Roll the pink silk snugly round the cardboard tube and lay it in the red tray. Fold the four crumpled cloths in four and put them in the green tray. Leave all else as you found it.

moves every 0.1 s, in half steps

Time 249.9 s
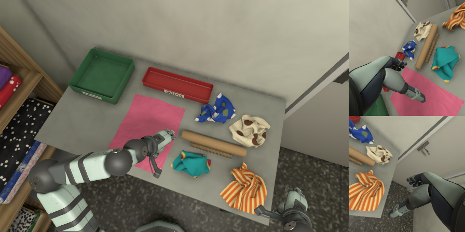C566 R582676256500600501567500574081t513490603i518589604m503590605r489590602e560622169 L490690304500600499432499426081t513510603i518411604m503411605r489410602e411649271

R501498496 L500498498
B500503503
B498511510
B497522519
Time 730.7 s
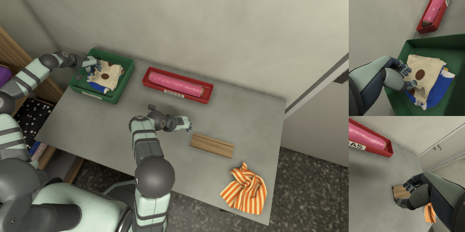C566 R505706331500600500594500534033t512517604i518562605m503562605r489562602e489621266 L400717410500600501431501428021t513476604i518443605m503442605r489441602e351655330

L513546499498508501500t500501500i500501500
L509542498i500499500
L507538496
L505528495
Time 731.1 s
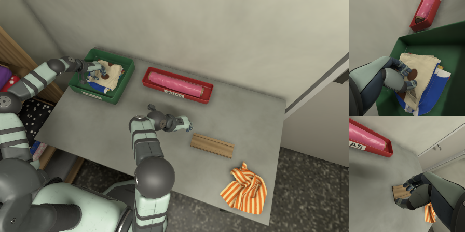C566 R505706331500600500594500534033t512517604i518562605m503562605r489562602e489621266 L402727409500600500429500429024t513479604i518442605m503442605r489441602e352660333

L503518497
hold
hold
L500498498
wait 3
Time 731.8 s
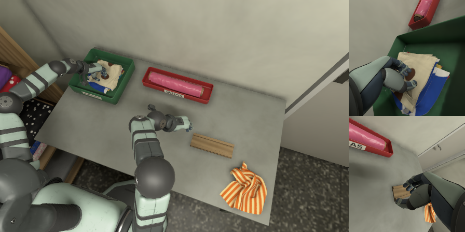C566 R505706331500600500594500534033t512517604i518562605m503562605r489562602e489621266 L402729410500600500430500429024t513479604i518442605m503442605r489441602e352661333

L496496499
L492496500
L485496502
L480498505
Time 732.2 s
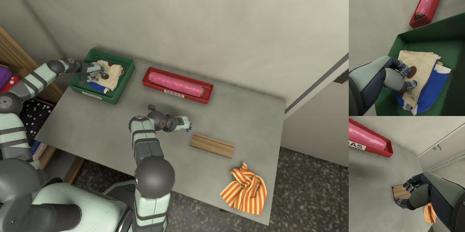C566 R505706331500600500594500534033t512517604i518562605m503562605r489562602e489621266 L400728410500600500430500429024t513479604i518442605m503442605r489441602e352661333

L478498505
L479498503
L478494505
L478494505
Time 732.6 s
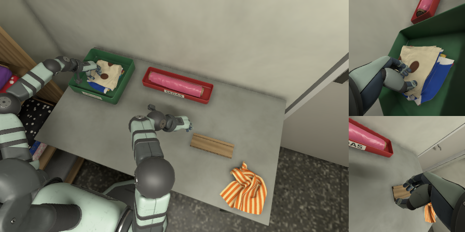C566 R505706331500600500594500534033t512517604i518562605m503562605r489562602e489621266 L395728412500600500430500429024t513479604i518442605m503442605r489441602e350661333

L480496505
L480496505
L481498503
L483500504
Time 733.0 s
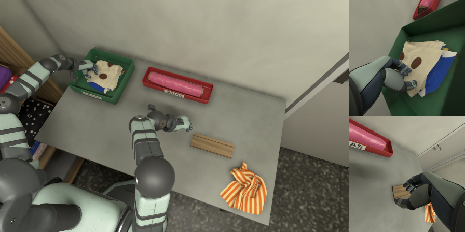C566 R505706331500600500594500534033t512517604i518562605m503562605r489562602e489621266 L390728414500600500430500429024t513479604i518442605m503442605r489441602e350662332

L489502503
L494502500
hold
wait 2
L501500496
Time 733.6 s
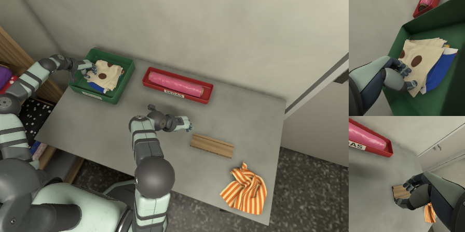C566 R505706331500600500594500534033t512517604i518562605m503562605r489562602e489621266 L388728414500600500430500429024t513479604i518442605m503442605r489441602e349663333

L501504496
L500508498
L500510498
L500510498
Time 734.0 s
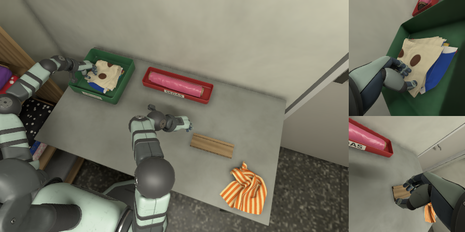C566 R505706331500600500594500534033t512517604i518562605m503562605r489562602e489621266 L388730414500600500430500429024t513479604i518442605m503442605r489441602e349663333

L499510496
L499508498502500500500
L500508498
L501510496t500501500
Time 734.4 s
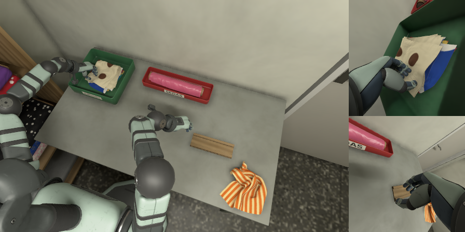C566 R505706331500600500594500534033t512517604i518562605m503562605r489562602e489621266 L388733415500600501430500429024t513478604i518442605m503442605r489441602e349665333

L501510496
L500510498
L499512498
L500498498t500501501
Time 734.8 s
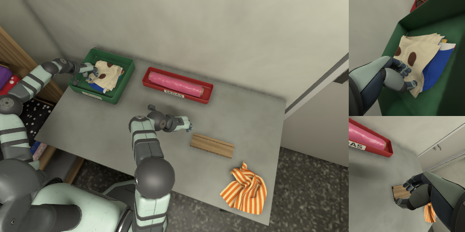C566 R505706330500600500594500534033t512517604i518562605m503562605r489562602e489621266 L388734415500600501430501429024t513479604i518442605m503442605r489441602e349666333

L501496496
hold
hold
hold
Li500500501
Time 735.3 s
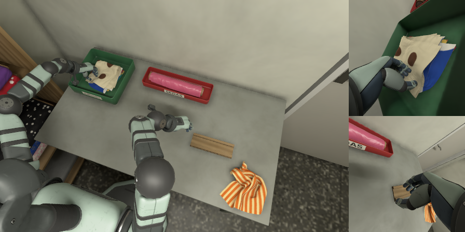C566 R505706331500600500594500534033t512517604i518562605m503562605r489562602e489621266 L388734414500600501430500429024t513479605i518442605m503442605r489441602e349665333

L500500498
L500498498t500502500m500500501
L500490498
L500478498m500499501
L501462496i500499500m500499500
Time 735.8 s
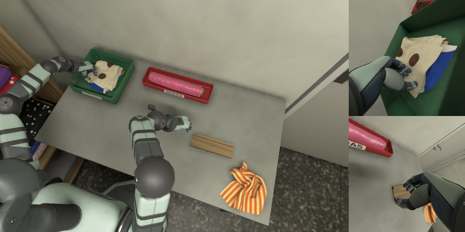C566 R505706331500600500594500534033t512517604i518562605m503562605r489562602e489621266 L388731415500600500430500429026t513480605i518442606m503442606r489441602e349664333

L501452496500500500500
L504448493500498498500i500499499m500499499r500499500
L506448491502492499500
L509450488503490497500i500499500
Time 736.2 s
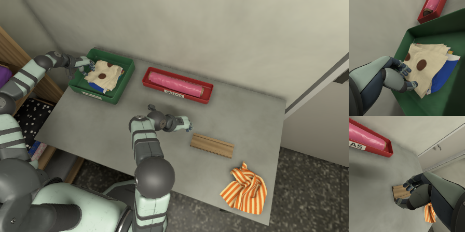C566 R505706331500600500594500534033t512517604i518562605m503562605r489562602e489621266 L389720414501600501432502426027t513481605i518441605m503441605r489441602e348658331

L512454485503490497500t500501500m500499500r500499500
L515458481503490497500i500499500
L521460474502488499500m500499500r500499500
L524464469502488499500i500499500
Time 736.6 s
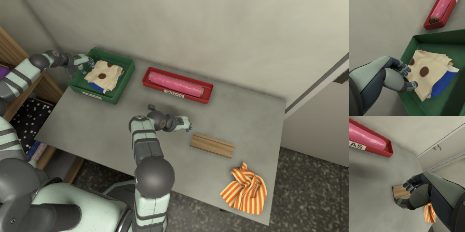C566 R505706331500600500594500534033t512517604i518562605m503562605r489562602e489621266 L392711409503600504439505421029t512481605i518440605m503440605r489440602e346653327

L525468467502488499500t500501500m500499500r500499500
L525470467502488499500i500499500
L525470465505490497500m500499500
L525472467503490497500t500501500i500499500r500499500
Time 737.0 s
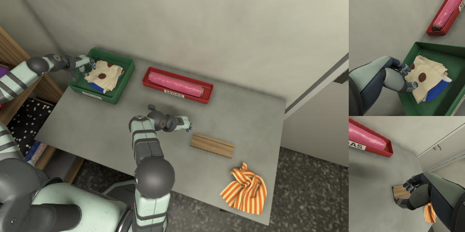C566 R505706331500600500594500534033t512517604i518562605m503562605r489562602e489621266 L398705402504600507446508416030t512482605i518439605m503439605r489439602e343649323

L522476472502490499500
L516480479502494500500e500496498
L512486485500496500500
L506494491
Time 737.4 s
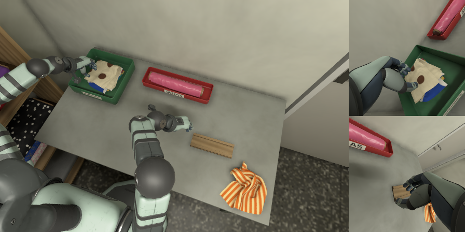C566 R505706331500600500594500534033t512517604i518562605m503562605r489562602e489621266 L401702399504600507450508414031t512482605i518439605m503439605r489438602e342647321

hold
hold
hold
L500506502
L496516507t500499500i500501500m500501500r500501500
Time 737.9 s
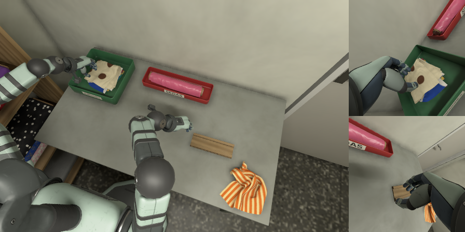C566 R505706331500600500594500534033t512517604i518562605m503562605r489562602e489621266 L401703399504600507450508414031t512482605i518439605m503439605r489438602e342647322

L494526515498500501500
L493534521495500503500t500498500i500502500r500502500
L494536523495500503500t500496499i500502500
L494536523495500503500t500498500i500502500m500501500r500502500
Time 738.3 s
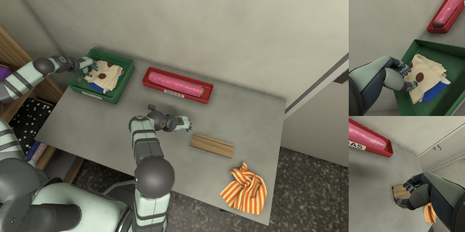C566 R505706331500600500594500534033t512517604i518562605m503562605r489562602e489621266 L399710405503600504450504413027t512480604i518441605m503440605r489440602e345650325

L493536521495500503500t500497500
L493536521497500503500t501493499i500504499m500502500r500502500
L494536517498500501500t501500500i500501500m501500500
L494538515498500501500t500502500m500502500
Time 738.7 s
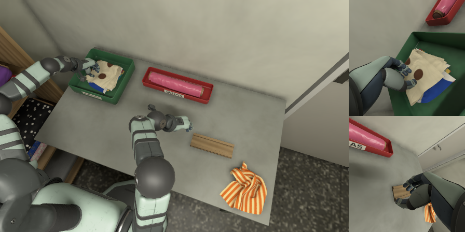C566 R505706331500600500594500534033t512517604i518562605m503562605r489562602e489621266 L397719409501600500450501413022t513476604i518443605m504441605r489442602e349654329

L497540512
L499542506
L499540504
L498534501
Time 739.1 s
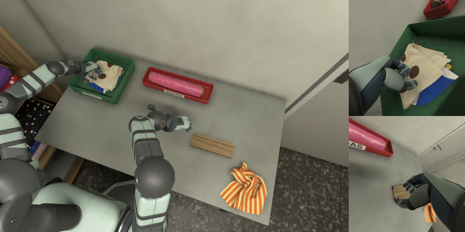C566 R505706331500600500594500534033t512517604i518562605m503562605r489562602e489621266 L396728411500600500450500413024t513479604i518443605m503443605r489442602e350658332

L498526500
L500516500
hold
hold
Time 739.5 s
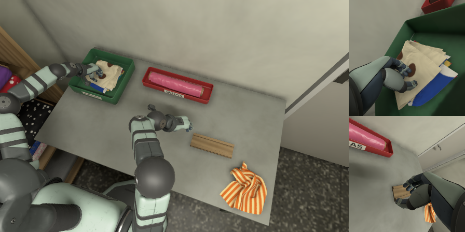C566 R505706331500600500594500534033t512517604i518562605m503562605r489562602e489621266 L396732412500600500450500413024t513479604i518443605m503443605r489442602e351660332

hold
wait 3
L505498495
L510500494
L512498495
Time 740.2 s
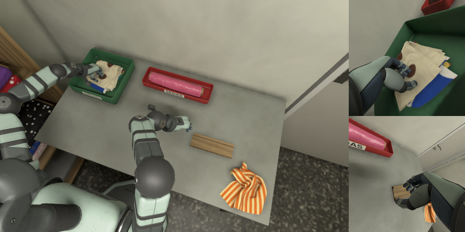C566 R505706331500600500594500534033t512517604i518562605m503562605r489562602e489621266 L397732411500600500450500413024t513479604i518443605m503443605r489442602e351660332

L512498495
L512498495
L512500495
L511500497500498502500
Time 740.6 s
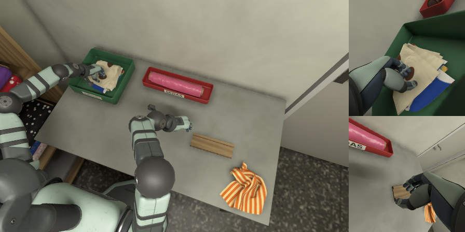C566 R505706331500600500594500534033t512517604i518562605m503562605r489562602e489621266 L399732411500600500450500413024t513479604i518443605m503443605r489442602e352660333

L509498496
L507498496
hold
hold
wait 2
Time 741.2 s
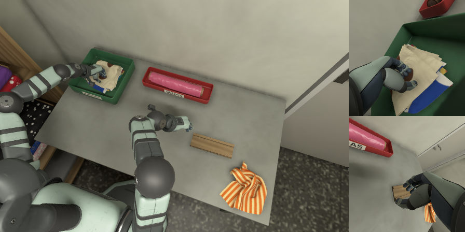C566 R505706331500600500594500534033t512517604i518562605m503562605r489562602e489621266 L401732411500600500451500413024t513479604i518443605m503443605r489442602e353660333

L503502497
L505506497500502498500
L507504496
L510500494
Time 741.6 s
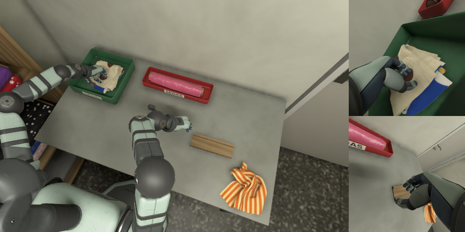C566 R505706331500600500594500534033t512517604i518562605m503562605r489562602e489621266 L401733410500600500450500413024t513479604i518443605m503443605r489442602e353660333

L514498495
L514498495
L514498495
L512498495
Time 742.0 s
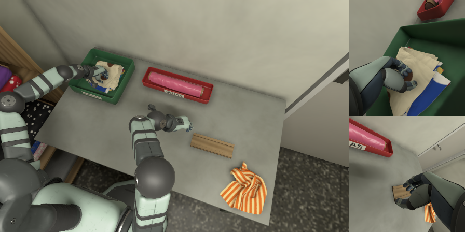C566 R505706331500600500594500534033t512517604i518562605m503562605r489562602e489621266 L404733410500600500450500413024t513479604i518443605m503443605r489442602e355660334

L507498496
hold
hold
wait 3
L501482496i500499500m500499500r500499500
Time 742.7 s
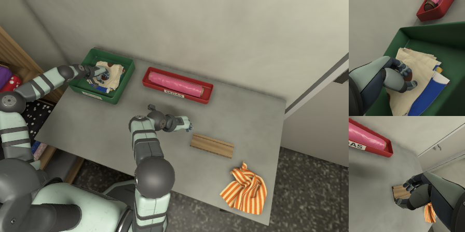C566 R505706331500600500594500534033t512517604i518562605m503562605r489562602e489621266 L405733410500600500450500414024t513479604i518443605m503443605r489442602e355660334

L501464496500498500500t500501500m500498500
L500446492500496498500i500499500
L501434488500496494500t500502500i500498500r500498500e489480487
L499430481497494487500m500499500e477482484
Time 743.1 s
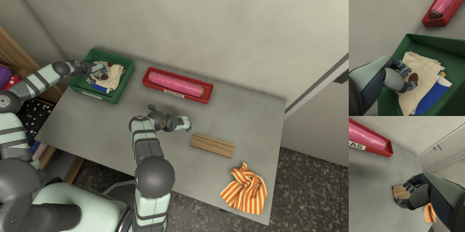C566 R505706331500600500594500534033t512517604i518562605m503562605r489562602e489621266 L405723409503600500452501412027t512480604i518441605m503441605r489441602e353656331

L498432477496492483500t500502500i500498500m500499500e470484482
L501438473495490478500m500499500r500499500
L503446472494490476500m500499500
L506458469492492473500
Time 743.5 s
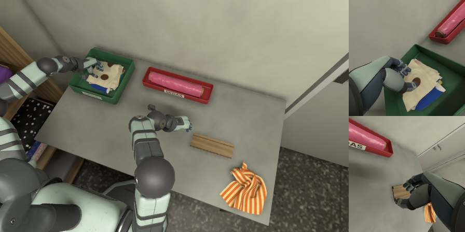C566 R505706331500600500594500534033t512517604i518562605m503562605r489562602e489620266 L406709403519598497459505409030t512482604i518439605m503440605r489439602e345653327

L508470467489492472500m500499500r500499500
L509480465487492470500
L511484464490492468500t500501500i500499500
L511484464490494468500
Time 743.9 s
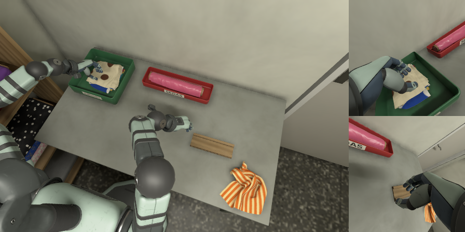C566 R505706331500600500594500534033t512517604i518562605m503562605r489562602e489621266 L408704396541591491466506406031t512482604i518439605m503439605r489438602e336656323

L511484464487494470500
L513484464487492470500
L513484464489492470500
L513490464489494470500
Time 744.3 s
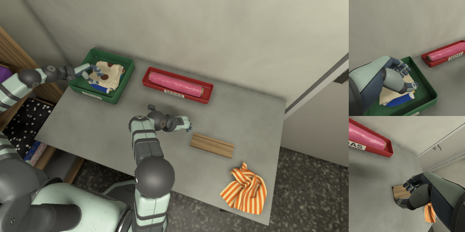C566 R505706331500600500594500534033t512517604i518562605m503562605r489562602e489621266 L411701389559579486472505404031t512483604i518438605m503439605r489438602e328662319

L515492467490494468500m500499500r500499500
L514496470492492467500
L515500473494492467500
L515502473494494467500
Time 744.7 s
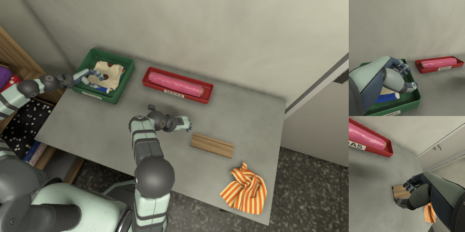C566 R505706331500600500594500534033t512517604i518562605m503562605r489562602e489621266 L415699382579559485479504402032t512483604i518438605m503438605r489437602e321669315

L515502473494494467500t500501500i500499500
L517502473492492467500
L517502473491492469500
L517504473493494469500
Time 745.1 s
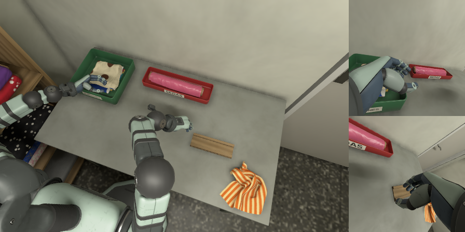C566 R505706331500600500594500534033t512517604i518562605m503562605r489562602e489621266 L419699377591540487484503401033t512483604i518438605m503438605r489437602e317676312

L517504475494494467500
L514502477493494469500
L512502478494494474500
L511502482497494481500
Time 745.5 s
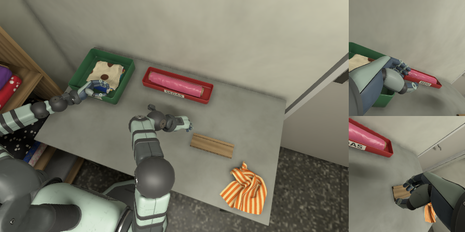C566 R505706331500600500594500534033t512517604i518562605m503562605r489562602e489621266 L422699372598517490490500401033t512483604i518438605m503438605r489437602e316680311

L507500487497496487500
L504500491
hold
hold
hold
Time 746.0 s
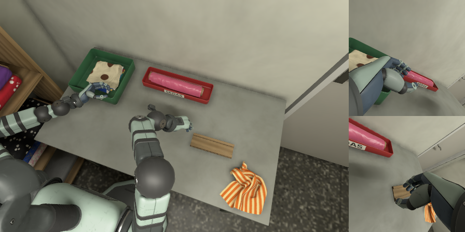C566 R505706331500600500594500534033t512517604i518562605m503562605r489562602e489621266 L423699370599509492492499400033t512483604i518438605m503438605r489437602e316681312

L502498499
hold
B497494500
B492485500
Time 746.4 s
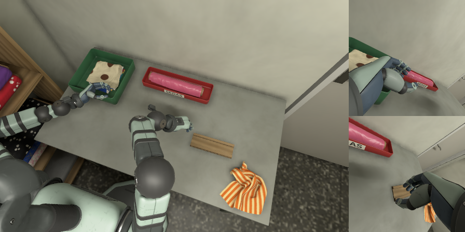C566 R506706330500600500594500534033t512517604i518562605m503562605r489562602e490621266 L424700370599509492492499400033t512483604i518438605m503438605r489437602e317681311

B486474500
B481465500
B476456500
B473450500
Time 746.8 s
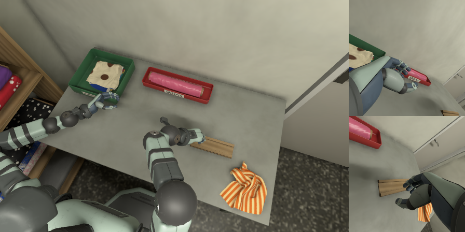C566 R519706315500600500594500534033t512517604i518562605m503562605r489562602e501620253 L437699355599509492492499400033t512483604i518438605m503438605r489437602e329681299

B471447500
B470444500
B470444500
B472447500
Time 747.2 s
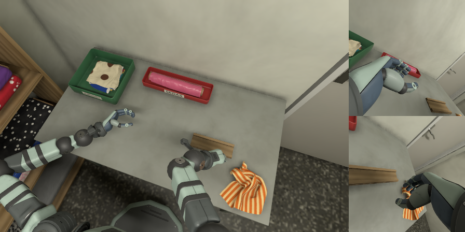C566 R538706294500600500594500534033t512517604i518562605m503562605r489562602e520621232 L456699334599509492492499400033t512483604i518438605m503438605r489437602e347681278

B474452500
B477458500
B481466500
B487475500
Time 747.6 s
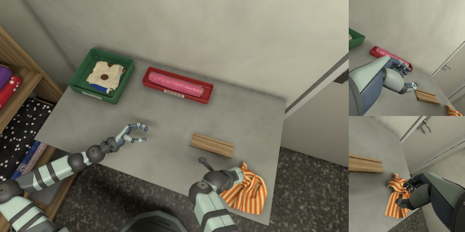C566 R552706279500600500594500534033t512517604i518562605m503562605r489562602e534621216 L470699319599509492492500400033t512483604i518438605m503438605r489437602e362681262

B493486500
hold
hold
hold
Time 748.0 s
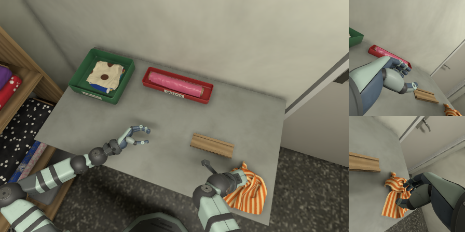C566 R553706278500600500594500534033t512517604i518562605m503562605r489562602e537621214 L471700318599509492492499400033t512483604i518438605m503438605r489437602e365681259

hold
hold
L503496495
hold
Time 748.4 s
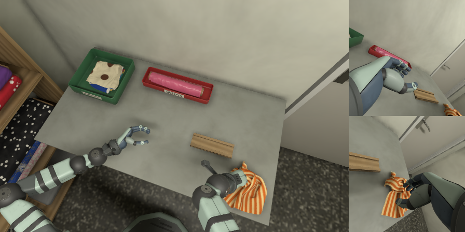C566 R553706278500600500594500534033t512517604i518562605m503562605r489562602e537621213 L471699317599509492492499400033t512483604i518438605m503438605r489437602e364681259

hold
hold
hold
B500498500
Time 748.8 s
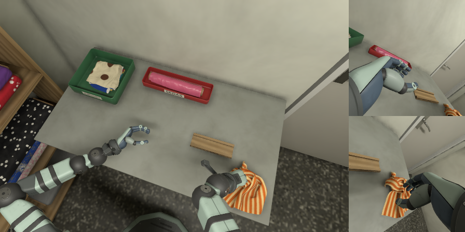C566 R553706278500600500594500534033t512517604i518562605m503562605r489562602e537621213 L471699318599509492492499400033t512483604i518438605m503438605r489437602e364681259

B500489500
B500474499
B500460499
B501450499
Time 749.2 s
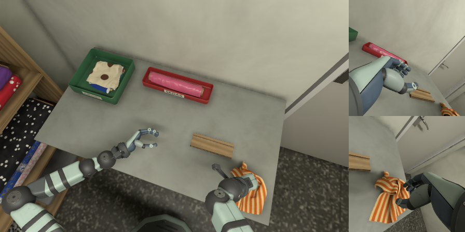C566 R565706273500600500594500534033t512517604i518562605m503562605r489562602e547621210 L483699313599509492492499400033t512483604i518438605m503438605r489437602e374681256

B501447498
B500451498
B500460499
B500473500
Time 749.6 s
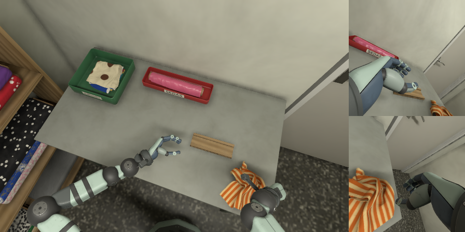C566 R585706266500600500594500534033t512517604i518562605m503562605r489562602e567621203 L503699307599510491491499400033t512483604i518438605m503438605r489437602e395681249

B500488500
hold
hold
hold
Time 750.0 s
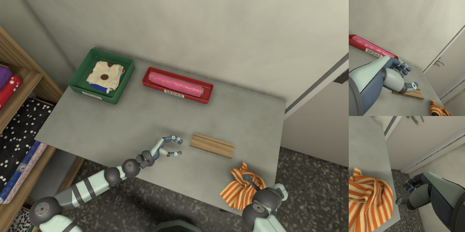C566 R586706266500600500594500534033t512517604i518562605m503562605r489562602e570621202 L504699306599509491491499400033t512483604i518438605m503438605r489437602e398681248

hold
hold
hold
hold
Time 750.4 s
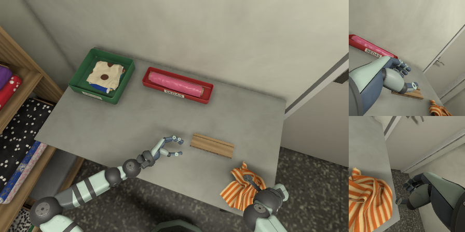C566 R587706266500600500594500534033t512517604i518562605m503562605r489562602e570621202 L505699306599509491491499400033t512483604i518438605m503438605r489437602e398681248

hold
R503498497500498500500 L512502493501496504500
R505496495500496500500 L528508487499492510500i500501500r500501500
R506494493500494500500 L542512482500488516500t501495500i500503500m500501500
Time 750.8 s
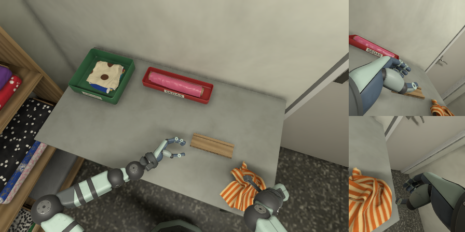C566 R587706266500600500594500535033t512517604i518562605m503562605r489562602e570620201 L507700305599513494494499400033t512483604i518438605m503438605r489438602e399680249

R506494493500492500500 L551518480499486520500t500499500i500502500r500502500
R506494493500492500500 L555520479498484522500t501497500i500502500
R508494494500492500500 L555520477498484522500t501493499i500505499m500503500r500502500
R508492494502492500500 L555518477498484522500t500501500i500501500m501500500
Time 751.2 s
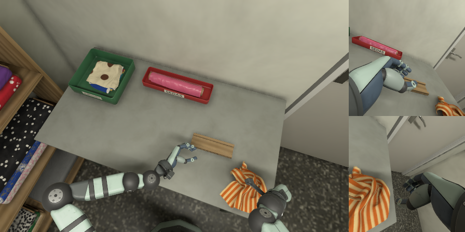C566 R588704265500600500591500541033t512517604i518562605m503562605r489562602e572619198 L520706301595531506508498400024t513478604i518442605m503440605r489440602e409674258

R506492493502492500500 L555520477498484522500t500497500i500503500m500501500r500502500
R506494493500492500500 L558518476500484523500t499501500i500499500m500501500
R506492493500492500500 L556520475499484520500t500499500i500501500r500502500
R506492493500492502500 L552524474497482520500t500494499i500504499m500503499
